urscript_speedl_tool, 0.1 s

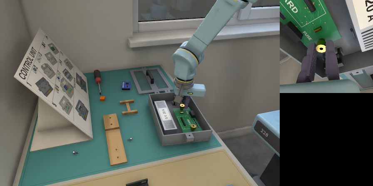R 156 450 581, 0 100 0, -99 0 14, 16. Base. Camera 495, 0 57 82, 100 -1 0

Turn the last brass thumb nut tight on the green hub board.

speedl(in_tool([-0.017, -0.003, 0.000, 0.01, 0.05, 2.23]), a=5)
rq_move(255)
set_base([0.000, 0.000, 0.00])
